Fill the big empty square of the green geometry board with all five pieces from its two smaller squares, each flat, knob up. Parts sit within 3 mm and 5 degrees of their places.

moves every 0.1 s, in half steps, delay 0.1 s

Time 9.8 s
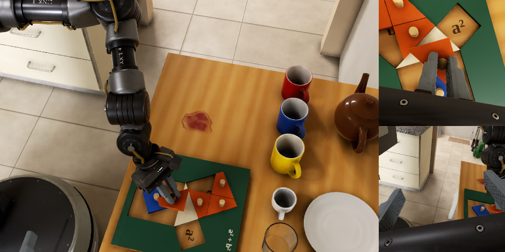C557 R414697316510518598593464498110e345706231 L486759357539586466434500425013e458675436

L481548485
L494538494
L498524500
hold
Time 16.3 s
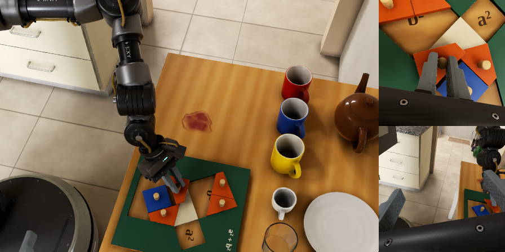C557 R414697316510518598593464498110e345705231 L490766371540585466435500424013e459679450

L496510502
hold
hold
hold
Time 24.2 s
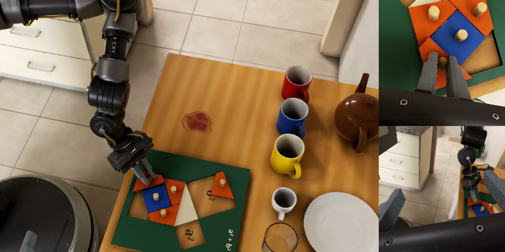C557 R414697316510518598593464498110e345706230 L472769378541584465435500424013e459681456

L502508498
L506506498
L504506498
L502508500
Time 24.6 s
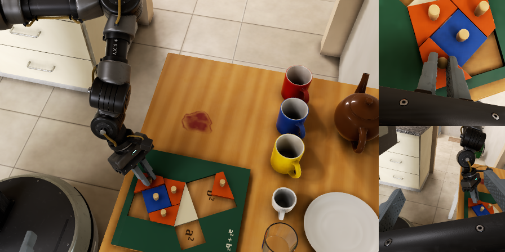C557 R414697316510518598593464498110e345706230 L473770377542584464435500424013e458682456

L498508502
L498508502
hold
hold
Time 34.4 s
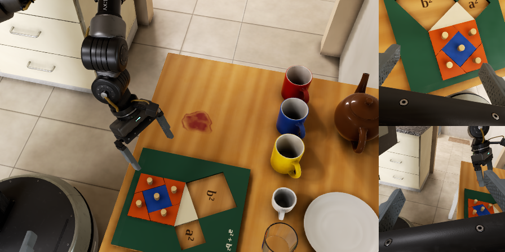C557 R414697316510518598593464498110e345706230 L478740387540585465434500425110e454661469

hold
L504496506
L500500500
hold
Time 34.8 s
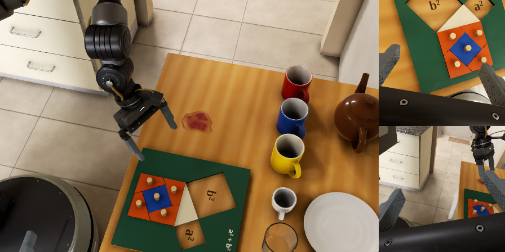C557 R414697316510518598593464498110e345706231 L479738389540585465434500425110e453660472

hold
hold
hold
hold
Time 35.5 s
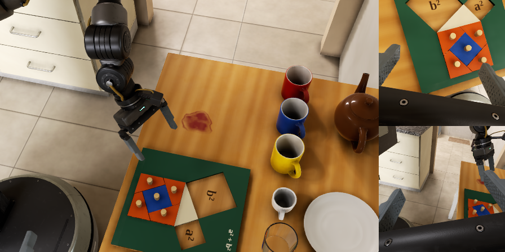C557 R414697316510518598593464498110e345706230 L479738389540585465434500425110e453660472

hold
hold
hold
hold
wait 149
done
